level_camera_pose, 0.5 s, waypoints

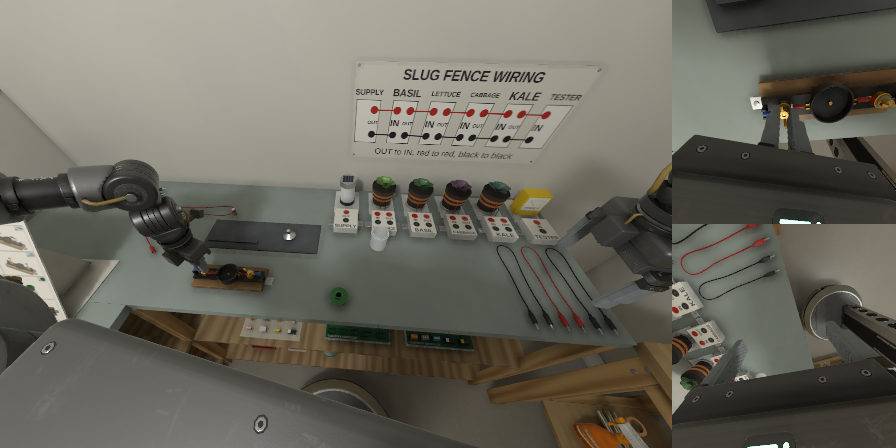R 436 347 201, 0 100 0, -18 0 -98, 110. L -382 557 330, 0 100 0, 92 0 -40, 12. Base. Camera 617, 0 75 66, 100 0 0
R609587300500600500482500402110 L405639332500600500592500460012 B500500500

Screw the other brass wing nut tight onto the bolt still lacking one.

L404639333500600500595500467040
